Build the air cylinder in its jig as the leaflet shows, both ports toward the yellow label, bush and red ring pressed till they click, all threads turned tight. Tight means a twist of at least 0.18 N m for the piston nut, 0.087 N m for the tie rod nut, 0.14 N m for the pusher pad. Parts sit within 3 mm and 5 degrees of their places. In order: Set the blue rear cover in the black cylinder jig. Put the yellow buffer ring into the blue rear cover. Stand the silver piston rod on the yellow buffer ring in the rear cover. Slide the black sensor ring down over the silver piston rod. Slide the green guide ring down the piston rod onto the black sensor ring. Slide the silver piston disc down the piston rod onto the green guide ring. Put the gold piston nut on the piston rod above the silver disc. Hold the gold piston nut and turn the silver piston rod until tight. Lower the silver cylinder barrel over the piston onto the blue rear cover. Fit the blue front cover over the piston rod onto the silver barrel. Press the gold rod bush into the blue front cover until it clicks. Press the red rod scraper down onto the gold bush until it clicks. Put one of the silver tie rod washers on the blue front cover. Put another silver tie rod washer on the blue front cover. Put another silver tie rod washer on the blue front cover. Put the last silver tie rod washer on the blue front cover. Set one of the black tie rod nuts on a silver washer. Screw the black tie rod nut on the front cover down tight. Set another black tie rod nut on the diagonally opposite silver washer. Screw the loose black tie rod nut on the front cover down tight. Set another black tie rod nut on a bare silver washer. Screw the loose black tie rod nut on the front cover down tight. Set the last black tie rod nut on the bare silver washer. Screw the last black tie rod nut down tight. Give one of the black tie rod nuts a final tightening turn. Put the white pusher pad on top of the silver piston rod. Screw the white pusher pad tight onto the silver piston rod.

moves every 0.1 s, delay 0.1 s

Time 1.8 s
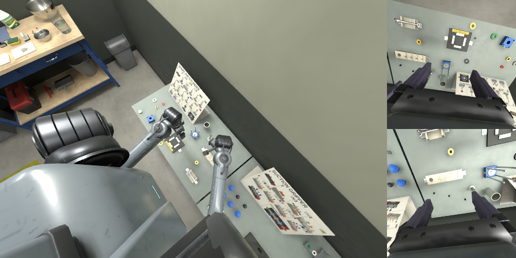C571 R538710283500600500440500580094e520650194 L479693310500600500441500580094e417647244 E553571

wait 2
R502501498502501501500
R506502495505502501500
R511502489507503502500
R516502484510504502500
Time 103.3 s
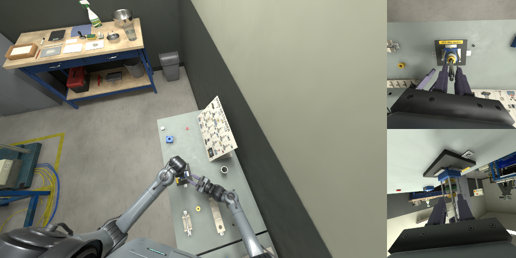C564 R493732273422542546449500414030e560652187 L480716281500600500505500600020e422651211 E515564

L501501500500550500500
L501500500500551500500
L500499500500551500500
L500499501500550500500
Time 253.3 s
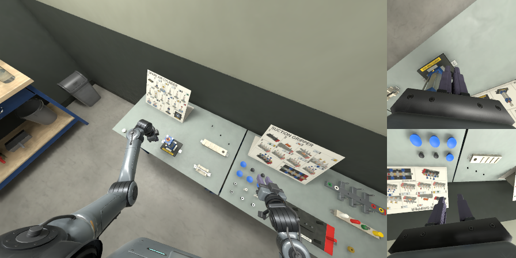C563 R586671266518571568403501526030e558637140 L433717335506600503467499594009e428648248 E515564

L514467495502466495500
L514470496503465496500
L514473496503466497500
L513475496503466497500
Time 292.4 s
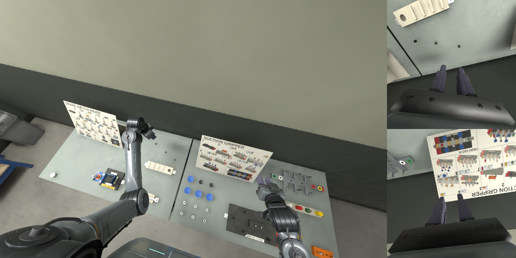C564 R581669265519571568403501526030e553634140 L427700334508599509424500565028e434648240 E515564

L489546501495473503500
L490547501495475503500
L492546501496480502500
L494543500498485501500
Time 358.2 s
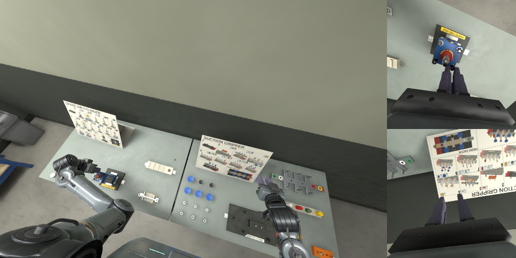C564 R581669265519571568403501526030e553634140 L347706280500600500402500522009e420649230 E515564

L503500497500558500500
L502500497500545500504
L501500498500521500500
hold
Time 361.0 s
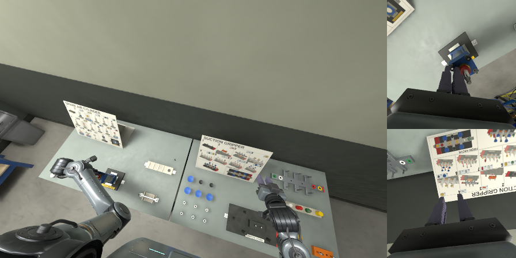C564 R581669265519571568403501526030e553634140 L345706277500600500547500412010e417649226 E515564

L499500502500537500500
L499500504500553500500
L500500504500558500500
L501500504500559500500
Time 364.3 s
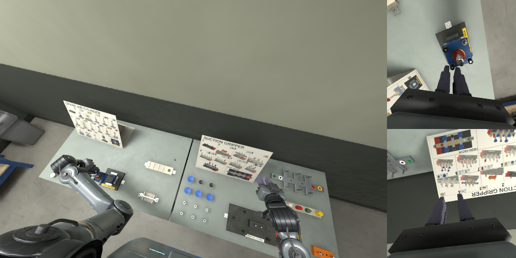C564 R581669265519571568403501526030e553634140 L345706279500600501435501424013e419649228 E515564

L499500494499442500500
L502500495500442500500
L504500496500446500495
L503500498500467500500
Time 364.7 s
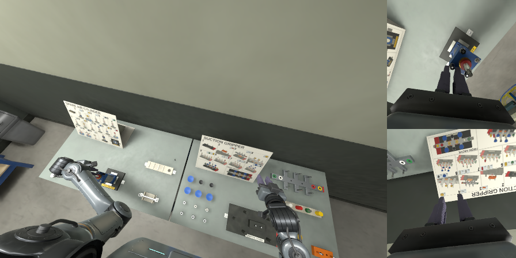C564 R581669265519571568403501526030e553634140 L344706277500600500519500402013e418649227 E515564

L500500499500489500500
hold
L500500500499504500500
L499500502500525501497
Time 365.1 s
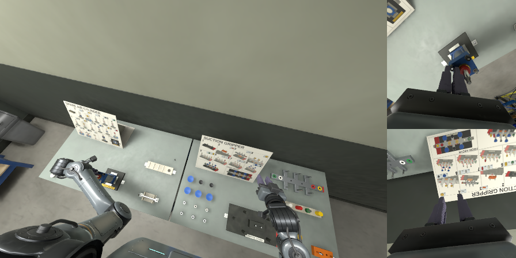C564 R581669265519571568403501526030e553634140 L345706277500600501547500412010e418649226 E515564

L499500503500548500500
L499500504500557500500
L500500504500558500500
L502500504500558500500
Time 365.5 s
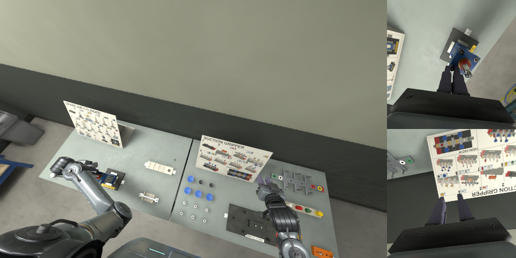C564 R581669265519571568403501526030e553634140 L345706278500600500489500401009e419649226 E515564

L502500504500559500500
L503500503501559500500
L504500503501558500500
L505500502500558500500
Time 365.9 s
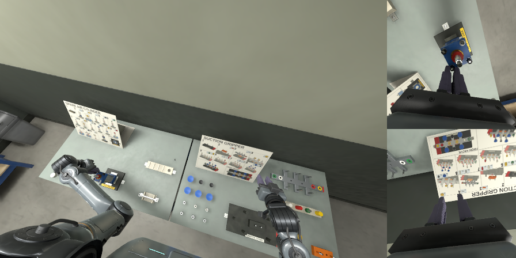C564 R581669265519571568403501526030e553634140 L346706279500600500415500447009e420649228 E515564

L505500501500558500500
L505500500500558500500
L505500499500558500500
L504500498500558499500
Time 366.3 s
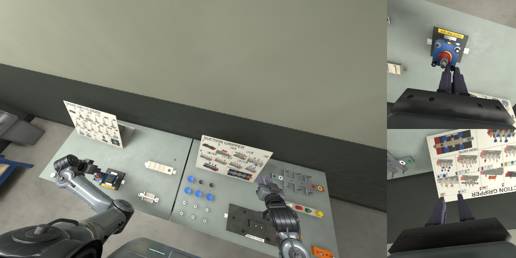C564 R581669265519571568403501526030e553634140 L348706280500600500405500532009e420649229 E515564

L503500497500554499504
L502500498500534500500
hold
L501500500
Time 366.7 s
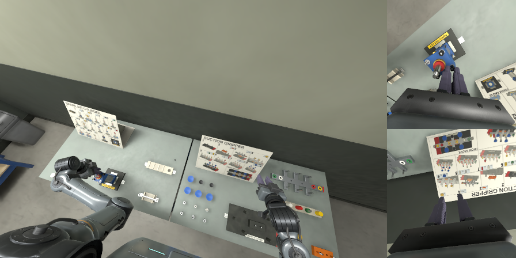C564 R581669265519571568403501526030e553634140 L349706279500600500452500588009e419649231 E515564

L500500500500495499500
L499500503500475500500
L499500505500453500500
L498500504500443500500
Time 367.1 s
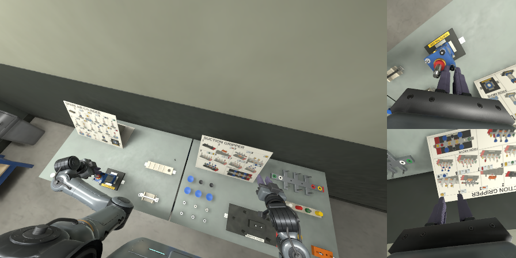C564 R581669265519571568403501526030e553634140 L349706279500600500439500579013e419649231 E515564

L495500503500441500500
L494500501500442500500
L494500500500442500500
L494500499500442500500
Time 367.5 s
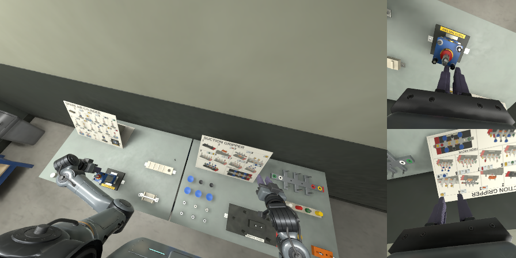C564 R581669265519571568403501526030e553634140 L347706281500600500400500503013e420649229 E515564

L494500497500442500500
L495500496500442500500
L496500495499441500500
L498500495499441500500
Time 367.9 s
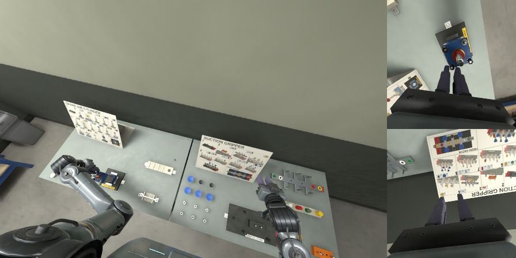C564 R581669265519571568403501526030e553634140 L345706279500600501435501424013e419649228 E515564

L499500494500442500500
L502500494500442500500
L503500496500446500495
L502500498500467500500
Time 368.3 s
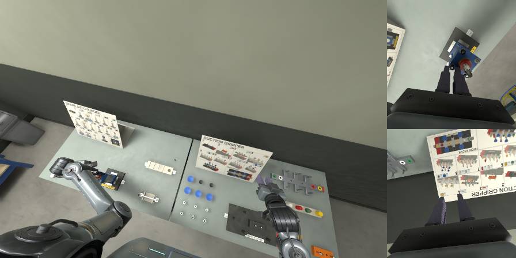C564 R581669265519571568403501526030e553634140 L344706277500600500519500402013e418649227 E515564

L501500499499489500500
hold
L500500500
hold
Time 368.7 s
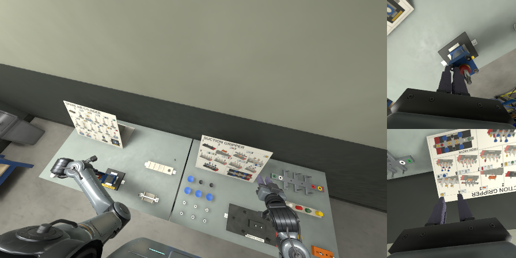C564 R581669265519571568403501526030e553634140 L345706277500600500547500412010e417649226 E515564

L500500500500504500497
L500500502500525500500
L499500503500547500500
L500500504500557500500
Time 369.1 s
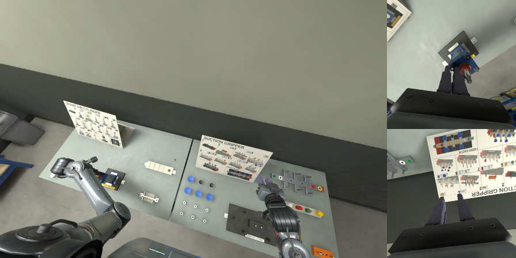C564 R581669265519571568403501526030e553634140 L345706277500600500533500405009e418649226 E515564

L501500504500559500500
L502500504500559500500
L503500504500558500500
L504500503500558500500
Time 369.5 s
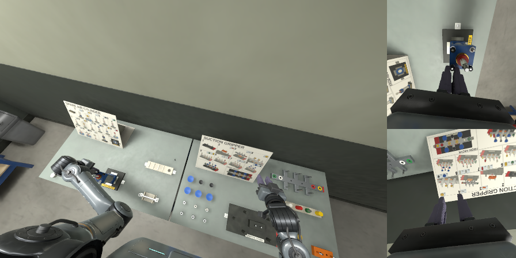C564 R581669265519571568403501526030e553634140 L345706279500600500447500415009e419649227 E515564

L504500502500558499500
L505500501500558499500
L505500500500558500500
L505500499500558500500
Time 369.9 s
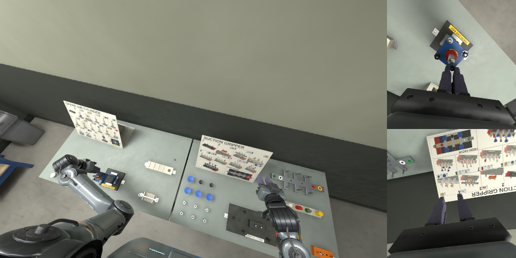C564 R581669265519571568403501526030e553634140 L347706280500600500401500488009e420649228 E515564

L504500499500558500500
L504500498500559500500e495499510
L503500497500554500500e494499511
L502500498500533500500
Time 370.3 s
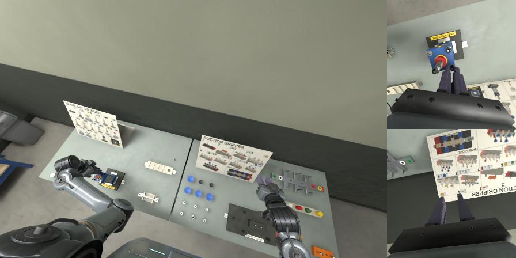C564 R581669265519571568403501526030e553634140 L348706279500600500429500571009e419649231 E515564

L501499499500511500500
hold
hold
hold
